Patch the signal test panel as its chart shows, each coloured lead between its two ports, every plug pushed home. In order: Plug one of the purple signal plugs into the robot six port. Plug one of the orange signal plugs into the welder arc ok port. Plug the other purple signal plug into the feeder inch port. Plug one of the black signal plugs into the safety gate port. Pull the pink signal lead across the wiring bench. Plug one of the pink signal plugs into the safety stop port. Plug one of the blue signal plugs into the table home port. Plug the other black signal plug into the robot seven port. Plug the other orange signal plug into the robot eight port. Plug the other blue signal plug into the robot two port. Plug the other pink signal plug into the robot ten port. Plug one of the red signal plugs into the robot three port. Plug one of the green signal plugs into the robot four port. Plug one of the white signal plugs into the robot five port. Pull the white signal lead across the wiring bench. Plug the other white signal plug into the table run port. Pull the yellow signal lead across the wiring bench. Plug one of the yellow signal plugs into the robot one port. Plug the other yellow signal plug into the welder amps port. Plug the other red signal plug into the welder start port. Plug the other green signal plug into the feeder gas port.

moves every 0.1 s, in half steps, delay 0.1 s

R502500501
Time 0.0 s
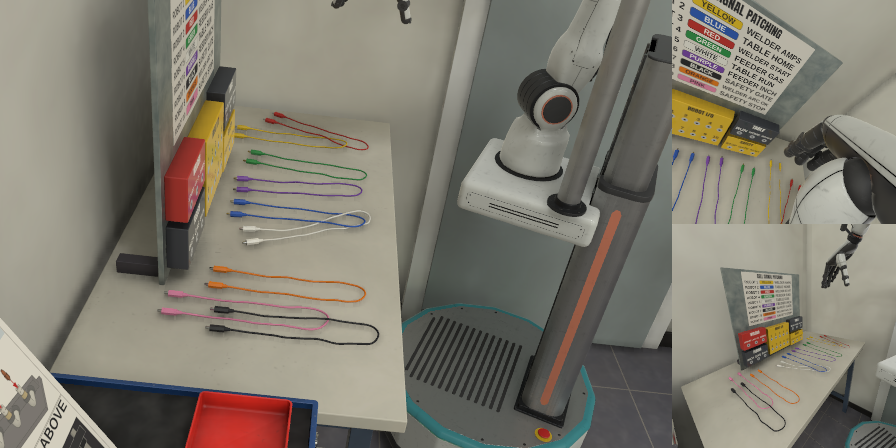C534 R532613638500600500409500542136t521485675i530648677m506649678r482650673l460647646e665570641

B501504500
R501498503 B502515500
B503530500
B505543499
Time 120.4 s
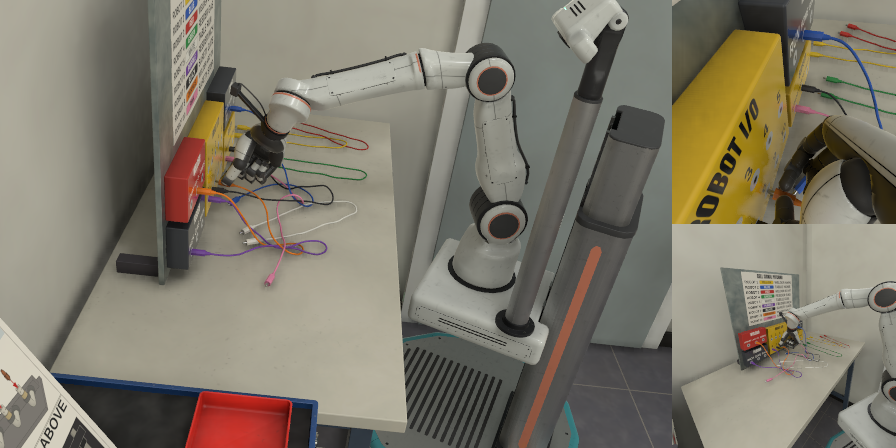C534 R456715605448579467504541591000t522552655i526580658m510564589r485562579l468559572e593629598

R494496499t507523487i504477484
R492496498i505477484
R492496498
R490494497t507523487
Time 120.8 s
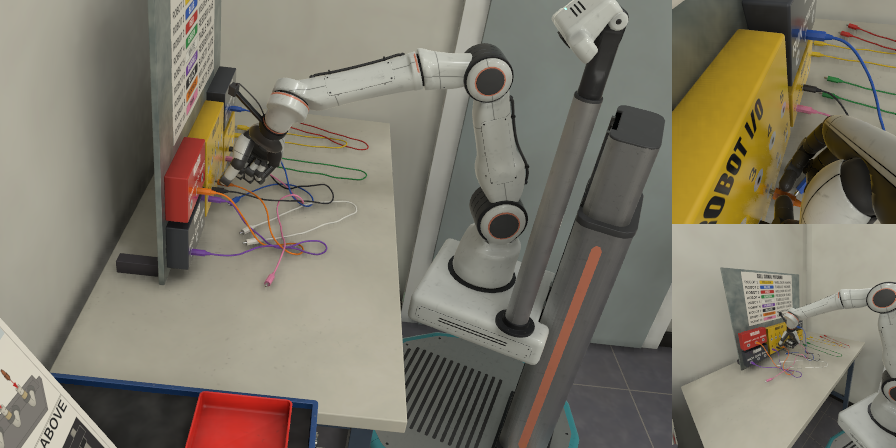C534 R456715605448579467504541591000t522552655i526579657m510565588r485562579l468559572e592629598

R487496498
R485496499
R483494498
Rt505523487i505477486
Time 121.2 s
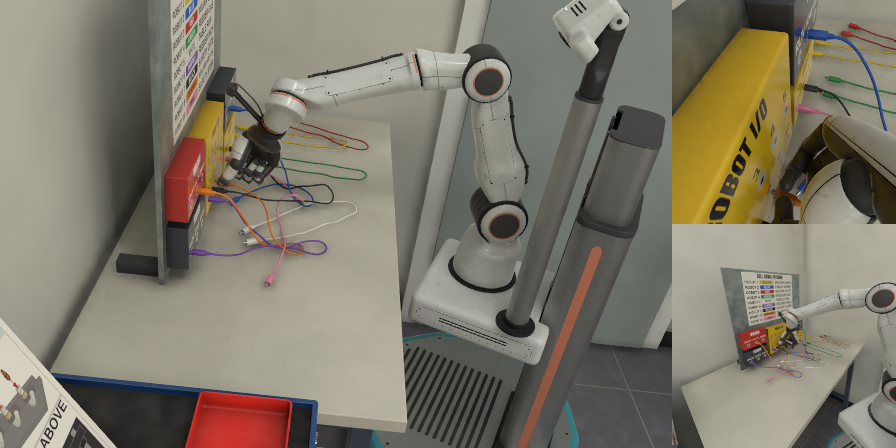C534 R455715605448579467505541591000t523552655i526579657m510565588r485562579l468559572e591629598

hold
R487492498
hold
hold
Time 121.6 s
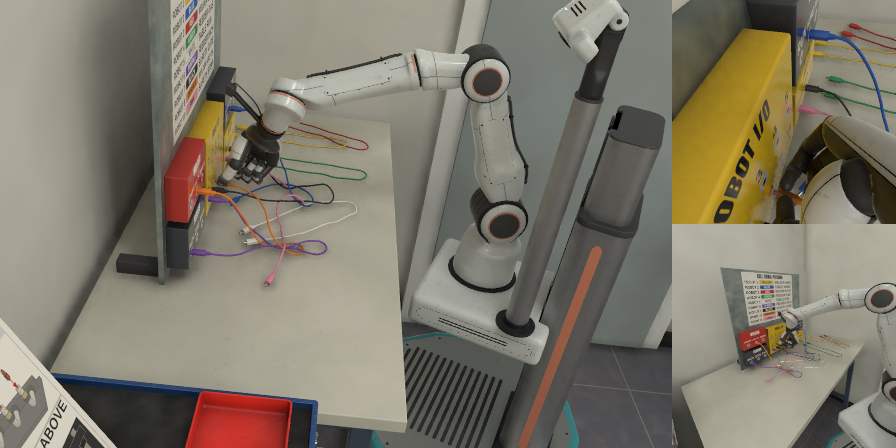C534 R454715605448579468505541591000t521553654i526580658m510565588r485562579l468559572e591630598

R491490496
R492488494
R492486494
R489486495
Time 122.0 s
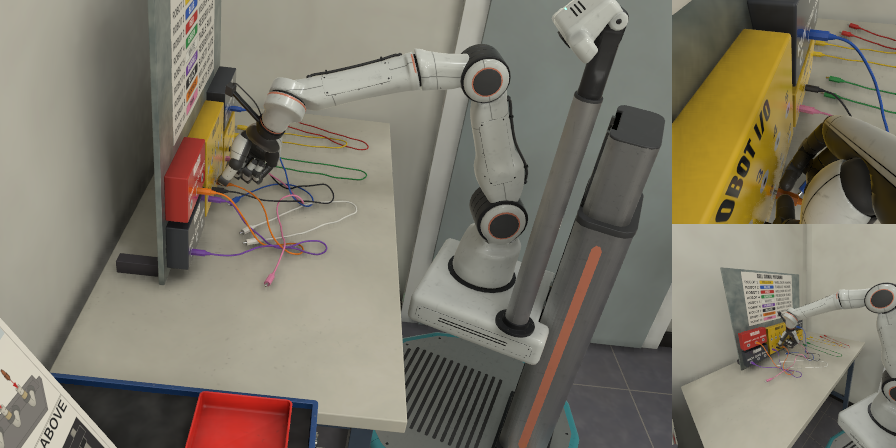C534 R454715605448579468505541591000t521554654i526580658m510565588r485562579l468559572e591630598

R485488495
R482490496
R483492494
R485492495
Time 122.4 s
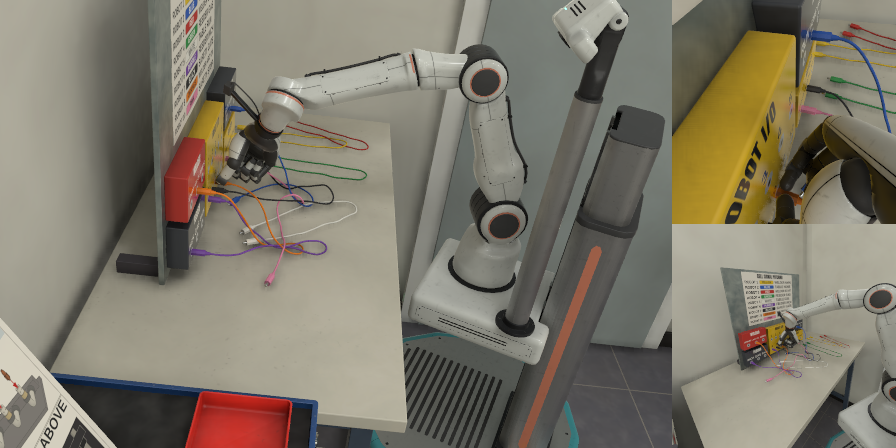C534 R453715605448579468505541591000t521554654i526580658m510565588r485562579l468559572e590630598

R483492494501496503500
R482490496
hold
hold
R487490496t503511494i503487493
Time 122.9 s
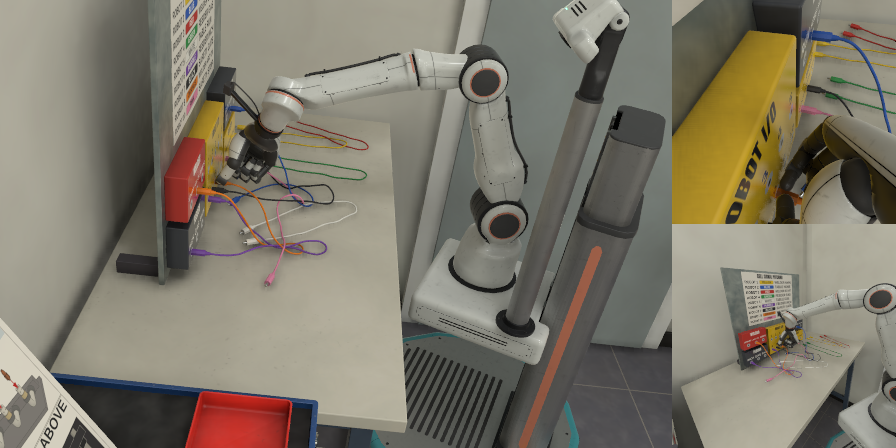C534 R453715605448579467505541591000t522554654i525581658m510565588r485562579l468559572e590630598

R492490494t500499500i500499500l500500501
R495490496i500501500l500500501
R497492496t500497500i500501500l501500500
R499496497t500497500i500501499l501500500
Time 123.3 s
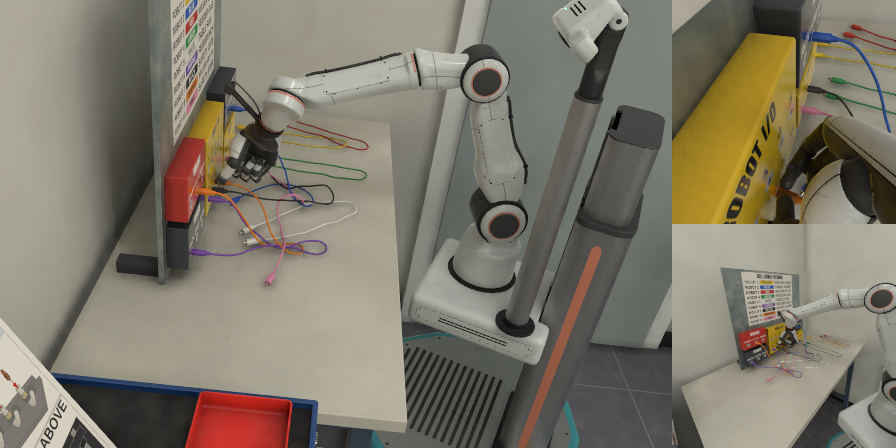C534 R453714605448579467504541591000t522553654i525583659m510565588r485562579l468559573e590630598

R501494498t500497500i500501499
R517488502t501494500i500505498m500498506r500498505l501498503
R538480510t502495500m500499508
R555472525m499499508r500497509l501497508
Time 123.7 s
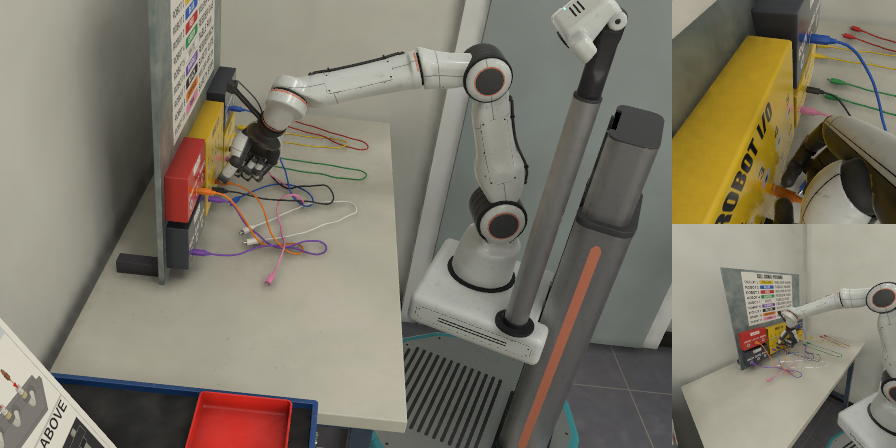C534 R456713605448579467503540591006t522548654i525588657m510563592r485560582l469558574e592629598

R561470539i500499500m499500509r500500506l501499505
R559474558503496499500m500499508r500501505
R546484569509490500500t501500501m500499505r500500503l501500502
R525498554514482503500m500500503l501500502
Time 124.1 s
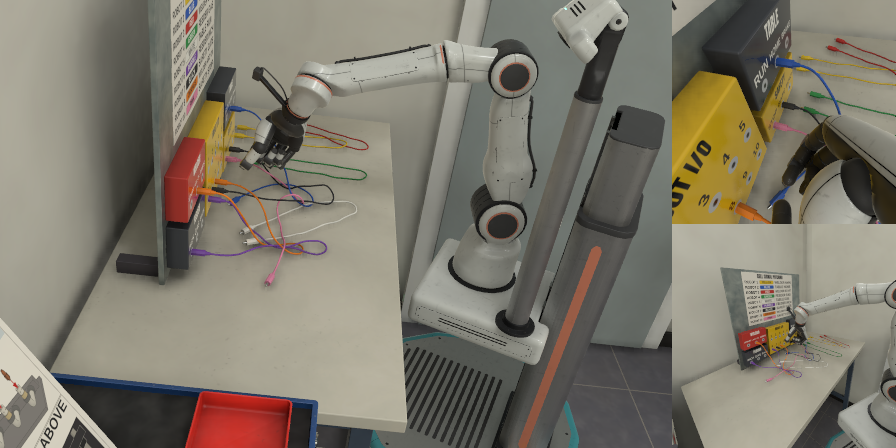C534 R468707615448579467501539592008t524546654i525588657m509562603r485560590l469556580e605626600

R509510527521476503500r500499502l500500502
R502516510524474505500r500499502l500500503
R503514508524474505500
R505514509524474505500r500499502
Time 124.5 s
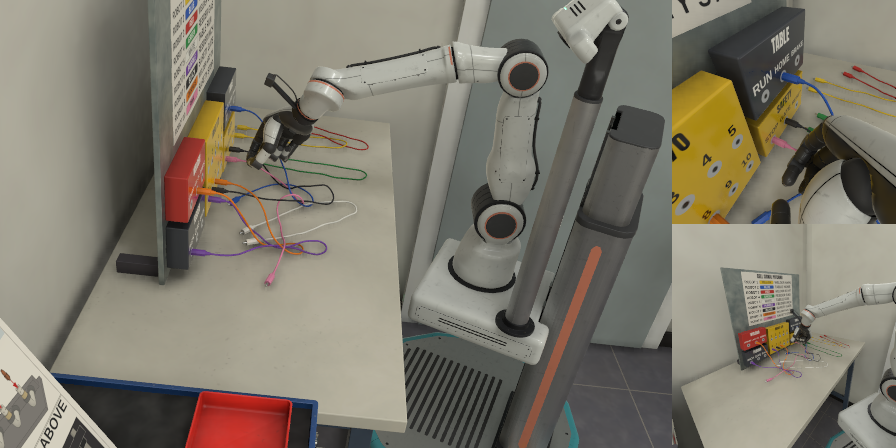C534 R470710621451582470482524595008t524546655i525588657m509562605r486558593l469556584e611625600

R505516509524472505500
R502520505524472505500
R498524499523474507500
R488540483515482505500
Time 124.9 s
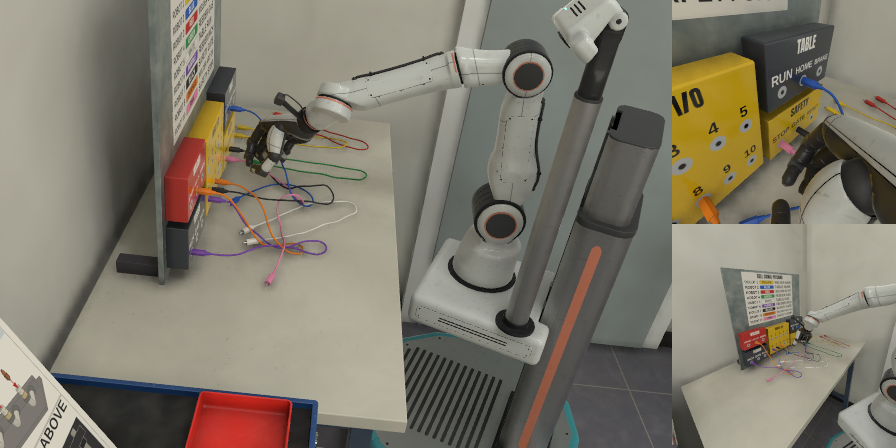C534 R471714623455586476461506592008t524546655i525588657m509562605r486557594l469556585e613625600

R480554468509490504500
R481546462
R489526463
R495508478
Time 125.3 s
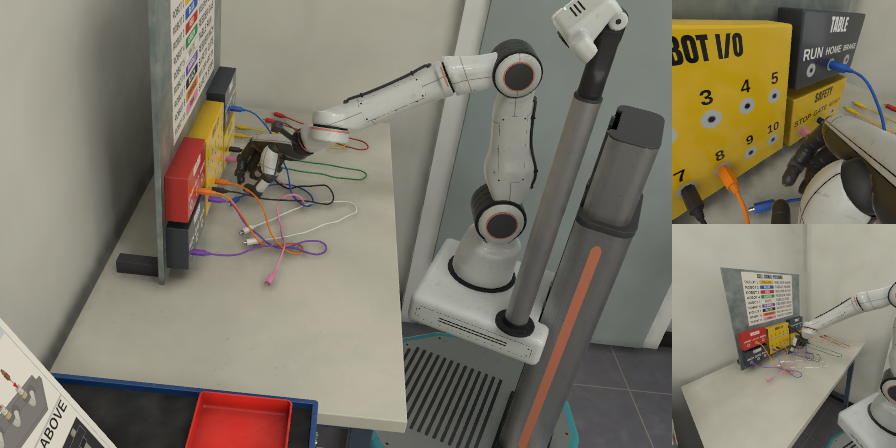C534 R467724616455586478455499589008t524546655i525588657m509562605r486557594l469556585e608626600

hold
hold
hold
hold
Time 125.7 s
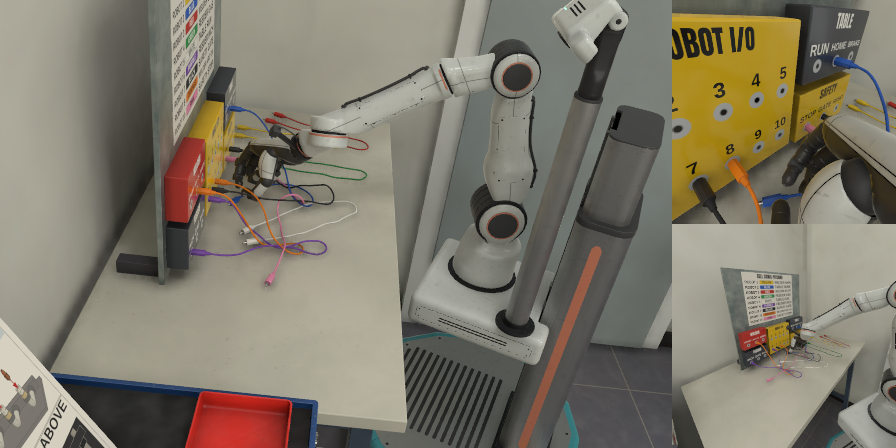C534 R466725614454586478455499589008t524546655i525588657m509562605r486557594l469556585e606626600

hold
R500500500t500496500i499503500
R497504501
R496506500
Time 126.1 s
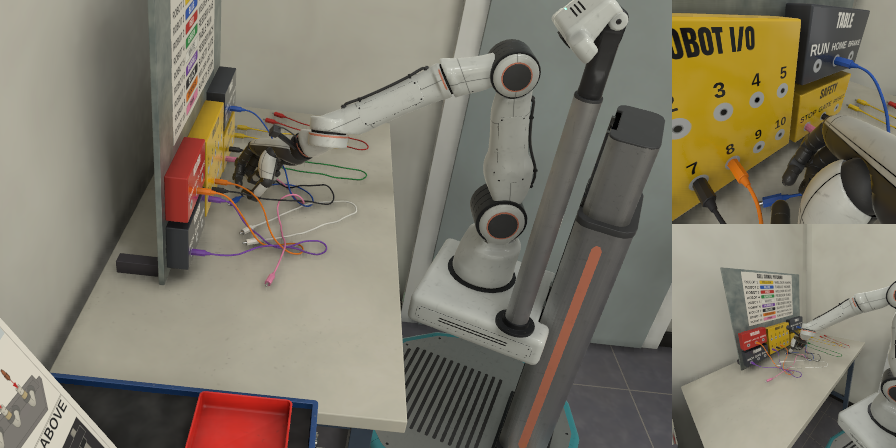C534 R466725614454586478455499589011t524544655i525590657m509562605r486557594l469556585e606626600

R496508500499500497500
R496508498
R496506500
R497506501500502500500
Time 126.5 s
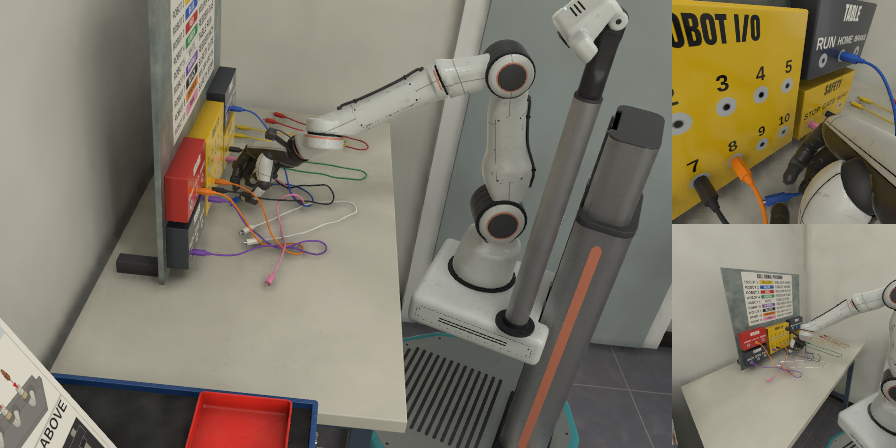C534 R465727614455587477455500589013t524542655i524591657m509562605r486557594l469556585e604626600

R497508501
R496508498
R496508498
R498506499
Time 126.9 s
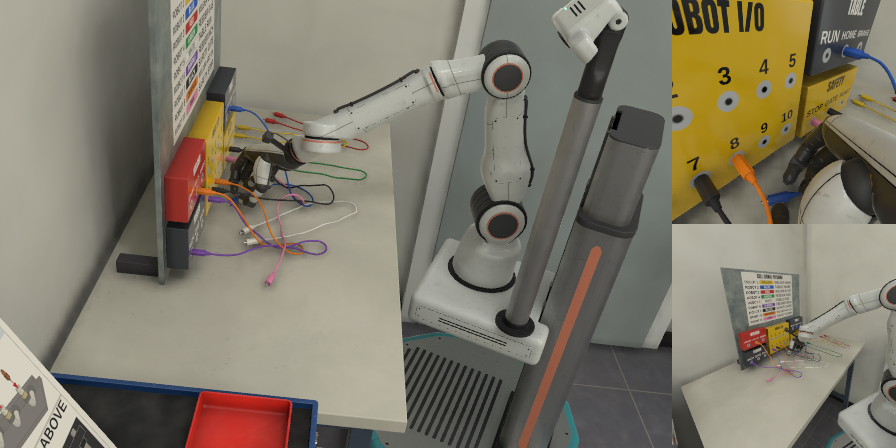C534 R463729614455587478456500590013t524542655i524591657m509562605r486557594l469556585e602627599

R498506499
R498508499
R500508500
R500508500
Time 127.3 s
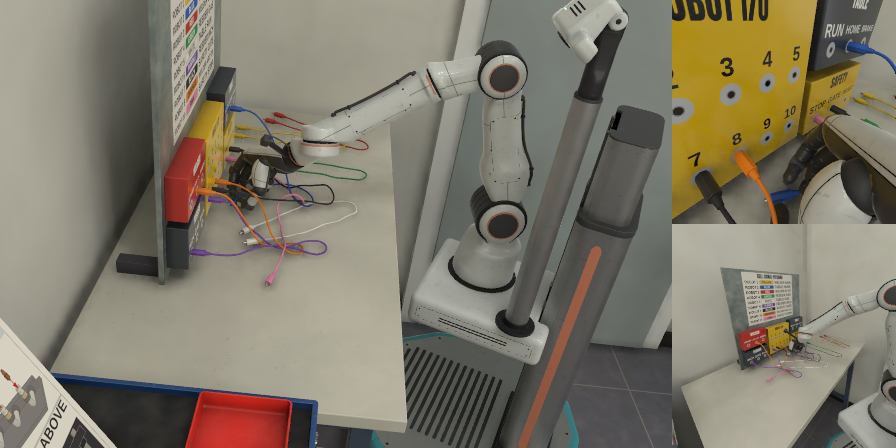C534 R463731613455587478456500590013t524542655i524591657m509562605r486557594l469556585e600627599

R500506500
R502504501
R502502501
R502504501
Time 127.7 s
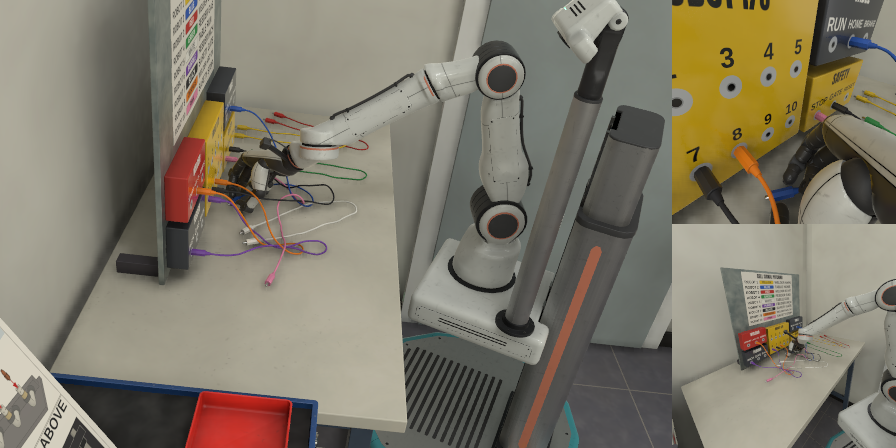C534 R462733613455587478456500590013t524542655i524591657m509562605r486557594l469556585e599627599

R502506501i500501500
R502498501i500501500
hold
hold
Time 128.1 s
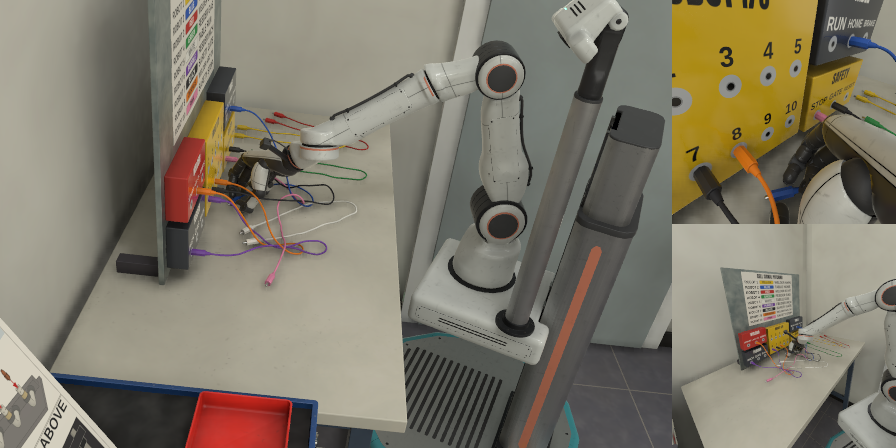C534 R462733613455587478456500590014t525542655i525591656m509562605r486557594l469556585e599627599

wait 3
R502500501t500503500i500498500
R504500502t500505500i501495500
R504502502
R504502502t499503500i500495500
Rt499502500i500495500
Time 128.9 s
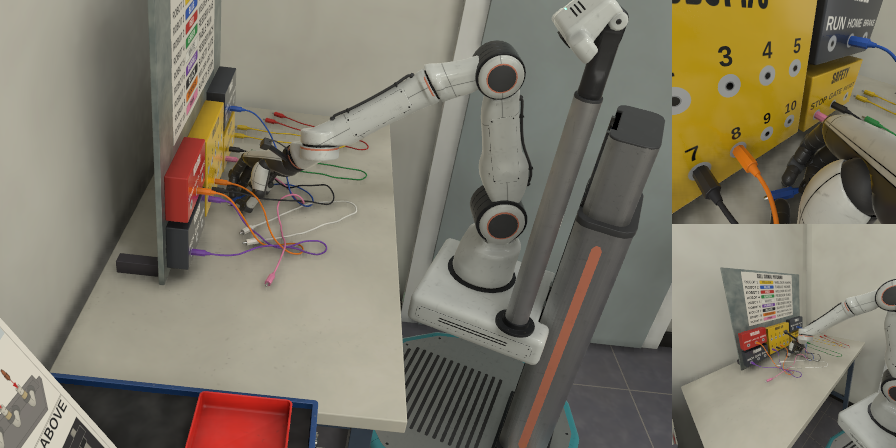C534 R463733613455587478456500590007t525546655i526587657m509562605r486557594l469556585e599627599

Rt499502500i500495500
Rt499503500i500495500
Rt499503500i500495500
R502502501t499499500i500499500
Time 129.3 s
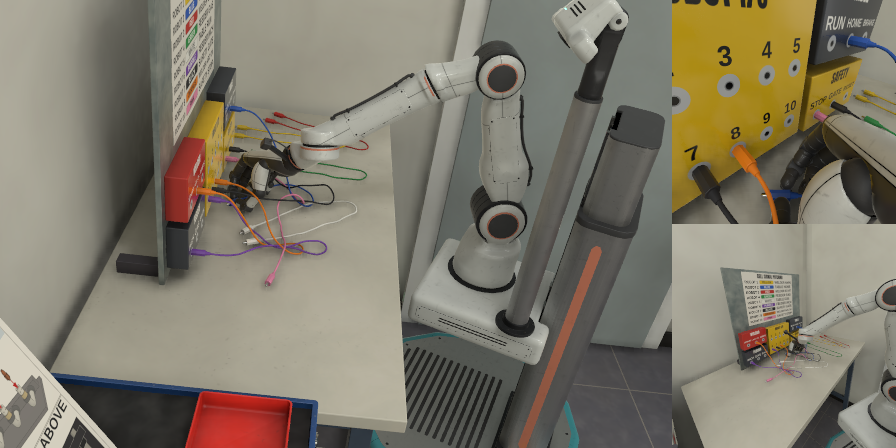C534 R463733613455587478456500590002t525549655i526582657m509562605r486557594l469556585e599627599

Rt500504497i501496497m500500499r500500498l501500499
Rt501510495i502491494m500500495r500500496l501501496
R504500502t501514494i502487493r500500496
R507488504t501510496i502490496m500500495r500500496l501501496
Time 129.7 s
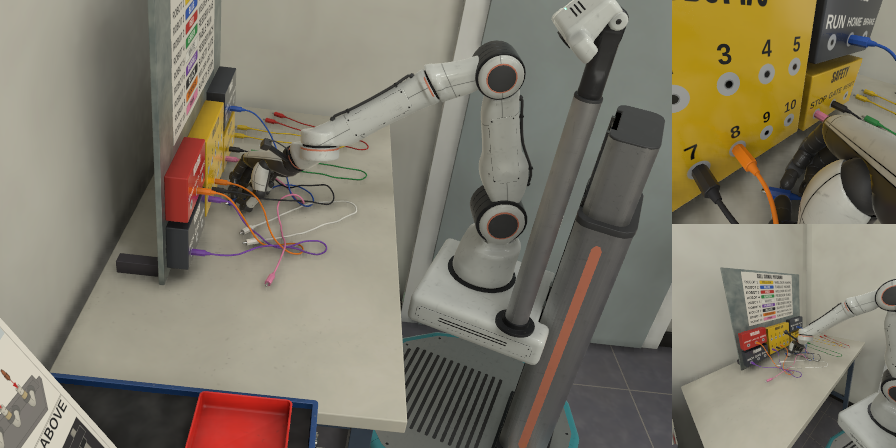C534 R463733613455587478456500590000t526550653i526579655m509562602r486557591l470557582e599627599

R516474508t500508497i501493497m500500496r500500496l501501497
R531464515500504500500t500504498i501497499m500500496r500501496l501501497
R540458518500510500500i500497499m500500496r500501496l500501497
R531438509499520497500t500507498i501494498m500500496r500501496l500501497
